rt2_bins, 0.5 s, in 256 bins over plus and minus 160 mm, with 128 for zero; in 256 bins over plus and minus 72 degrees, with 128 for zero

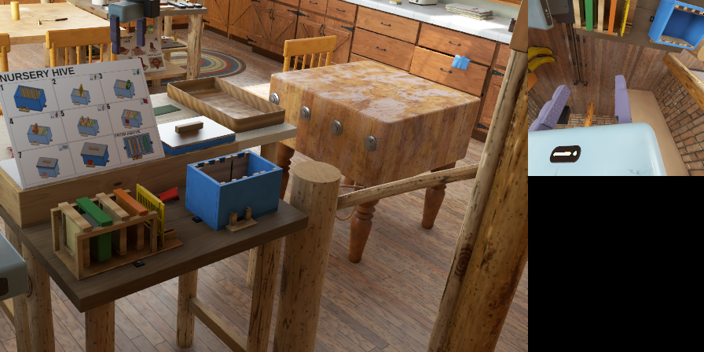R 487 -26 535, 2 3 -100, 92 38 3, 72. Base. Camera -177 -1152 852, 63 65 -43, 75 -65 10

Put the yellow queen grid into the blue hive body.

0 137 126 71 113 110 189 138 128 128 128
